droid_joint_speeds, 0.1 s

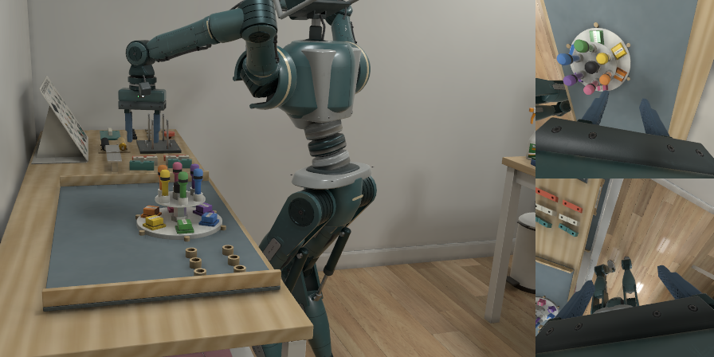R joints 139 42 -109 106 -52 96 -120, 378 -174 389, 0 0 -100, 0 -100 0, 110. L joints 47 139 -66 116 -65 71 -70, 153 565 235, 0 1 -100, 76 65 0, 55. Torso joints 401. Base. Camera -1005 1547 557, 59 -76 -27, -78 -62 4

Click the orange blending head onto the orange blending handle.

[0.01, 0.02, 0.00, 0.01, 0.00, 0.00, 0.00, 0.00, -0.22, -0.42, 0.32, -0.51, -0.02, 0.18, -0.13, 0.47, 0.000, 0.000, 0.000, 0.00]
